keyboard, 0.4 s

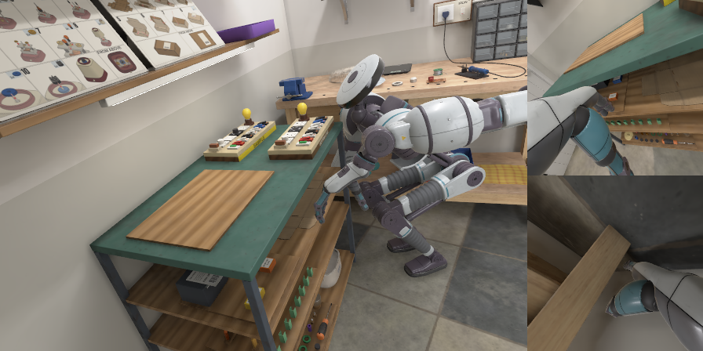R -22 1242 2078, 18 -59 79, 13 81 57, 105, tips 30 58 150, 38 177 119, -2 189 127. L 130 604 875, -1 100 -1, 100 1 9, 119, tips 22 14 152, 30 -130 154, 6 -130 154. Base. Camera 1385, -9 44 89, 98 20 0

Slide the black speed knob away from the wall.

R> a6 s21 z2 middle 13 -1 -1
